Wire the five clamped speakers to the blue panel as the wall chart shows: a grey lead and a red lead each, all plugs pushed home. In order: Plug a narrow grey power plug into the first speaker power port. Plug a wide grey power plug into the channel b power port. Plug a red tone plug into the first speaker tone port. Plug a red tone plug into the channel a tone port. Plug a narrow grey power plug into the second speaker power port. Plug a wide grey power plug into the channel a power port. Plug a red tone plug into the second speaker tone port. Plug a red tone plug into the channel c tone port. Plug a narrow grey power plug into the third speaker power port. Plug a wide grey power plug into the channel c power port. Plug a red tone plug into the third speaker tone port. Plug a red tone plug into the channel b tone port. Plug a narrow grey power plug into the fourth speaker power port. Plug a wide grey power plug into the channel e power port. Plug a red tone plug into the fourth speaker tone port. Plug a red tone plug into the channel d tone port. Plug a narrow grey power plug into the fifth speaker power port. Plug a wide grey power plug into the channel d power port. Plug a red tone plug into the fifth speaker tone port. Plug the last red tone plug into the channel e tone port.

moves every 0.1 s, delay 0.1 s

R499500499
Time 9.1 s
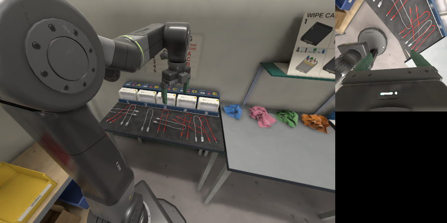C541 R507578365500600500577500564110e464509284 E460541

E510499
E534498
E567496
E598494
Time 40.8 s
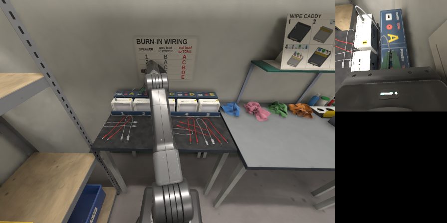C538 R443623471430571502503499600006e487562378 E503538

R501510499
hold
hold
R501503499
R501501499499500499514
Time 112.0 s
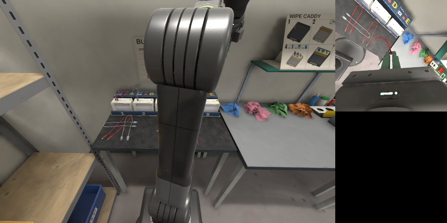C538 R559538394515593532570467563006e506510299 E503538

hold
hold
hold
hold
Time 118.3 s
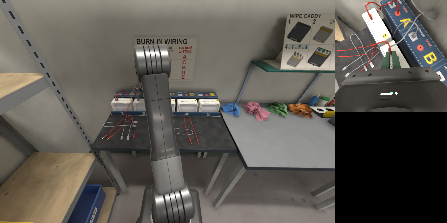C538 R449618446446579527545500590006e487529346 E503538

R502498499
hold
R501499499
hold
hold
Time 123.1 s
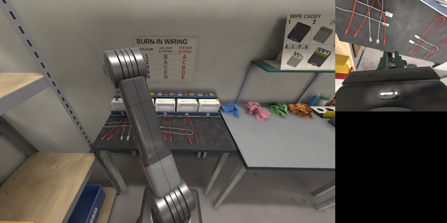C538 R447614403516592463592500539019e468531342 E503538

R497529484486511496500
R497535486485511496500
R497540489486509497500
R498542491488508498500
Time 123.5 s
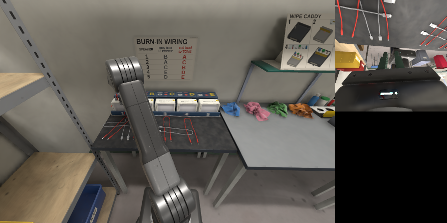C538 R445627396515580442597500524019e464540351 E503538

R500536494491507498500
R501528498494505499500
R500515499497502500500
hold
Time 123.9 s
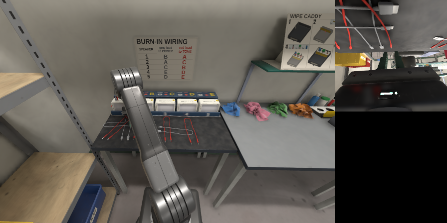C538 R444643394510570429599499514019e461551361 E503538

hold
R501499499
hold
hold
hold
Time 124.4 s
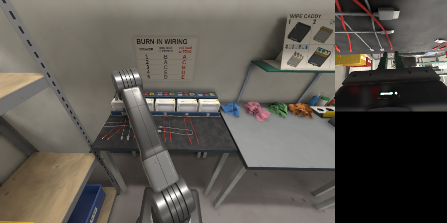C538 R444644394510569429599500514019e461552361 E503538

R503505489
R505511479
R505513477
R504514481
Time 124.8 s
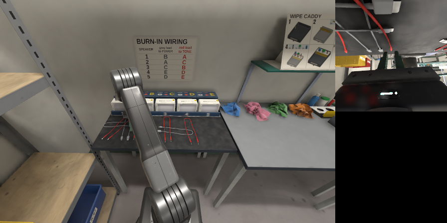C538 R445648388510569429599500514019e461550360 E503538

R502512488
R501509494
R501505497
hold
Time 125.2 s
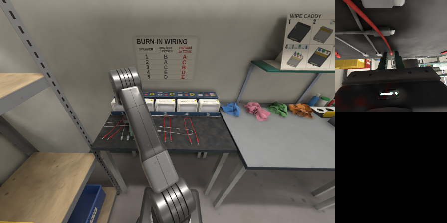C538 R446653384510569429599500514019e460549359 E503538

R501500499500501501481
hold
hold
hold
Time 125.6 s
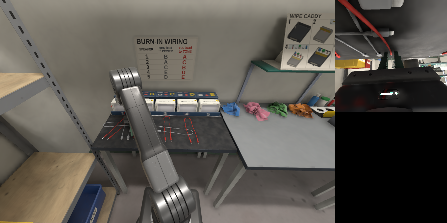C538 R446653384509569428599500513007e460550359 E503538

hold
hold
hold
hold
R502485502503500500500
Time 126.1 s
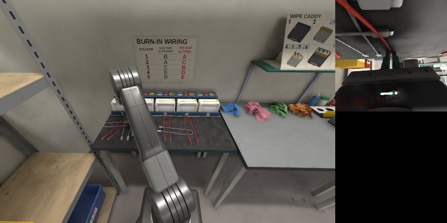C538 R446653384509569428599500513006e460550359 E503538

R504469505506500501500
R509458511510501501500
R513456518512501501500
R516456525515501502500
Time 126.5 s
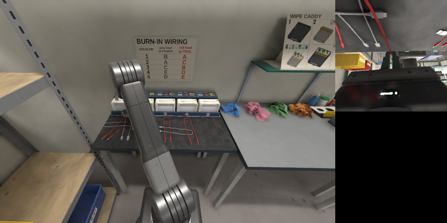C538 R449639388508577437599500512006e465541354 E503538

R518459528518502502500
R520464530519502502500
R520468531519502502500
R520472533519502502500
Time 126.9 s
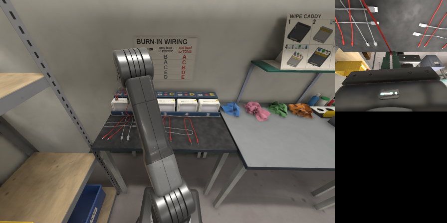C538 R456623401504591459600500509006e474530344 E503538

R520475533519502501500
R521478533519502501500
R521480534519501501500
R522483535519501501500
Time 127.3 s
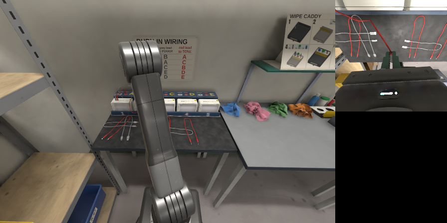C538 R465612416501599486600500506006e481525338 E503538

R521485535520502501500
R522487536520502501500
R522489536519502501500
R523492538519502501500
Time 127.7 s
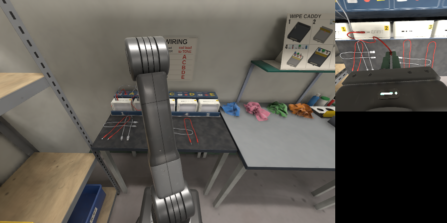C538 R475606432500599515600500504006e486522335 E503538

R523493539520502500500
R523496539520502500500
R523500539520502500500
R523506539520502500500
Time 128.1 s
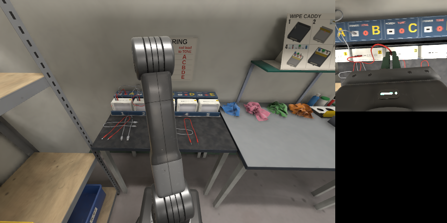C538 R485603450500591542600500501006e489522336 E503538

R523511539519502500500
R520520534517501500500
R517527528514501500500
R510528517509501500500
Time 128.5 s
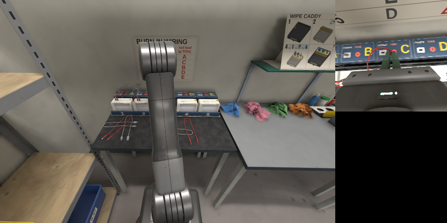C538 R494610466501576564600500498006e491526343 E503538

R504524507
R501514501
R501505499501500500500
R500501498
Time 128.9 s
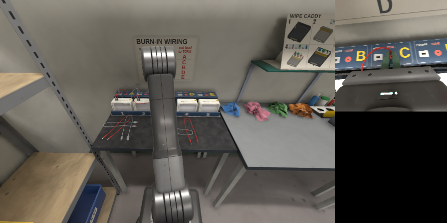C538 R496618469502573569600500498006e492530349 E503538

hold
hold
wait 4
R501502499
R501504500
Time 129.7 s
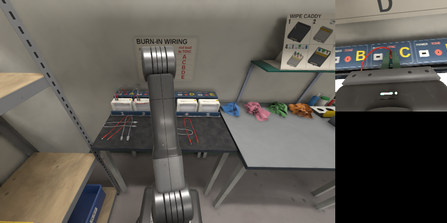C538 R496618469502572569600500498006e492530349 E503538

R501505500
R500505499
R500505498
R500506499
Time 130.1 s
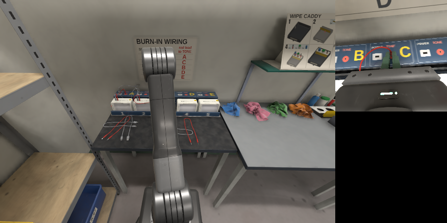C538 R496621469502572569600500498006e492531350 E503538

R501507499
R501508499
R500509499
R500510499
